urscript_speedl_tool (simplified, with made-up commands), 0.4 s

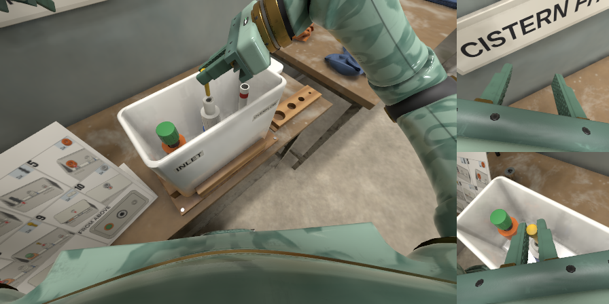R -44 186 269, -78 62 9, 11 -1 99, 13. L -429 133 443, -27 57 77, 95 31 10, 56. Base. Camera 503, 0 88 47, 100 0 0

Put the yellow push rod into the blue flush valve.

right: speedl(in_tool([-0.020, -0.004, 0.017, 0.00, 0.00, 0.00]), a=5)
right: rq_move(252)
left: speedl(in_tool([0.000, 0.000, 0.000, 0.00, 0.00, 0.00]), a=5)
left: rq_move(124)
set_base([0.000, 0.000, 0.000])
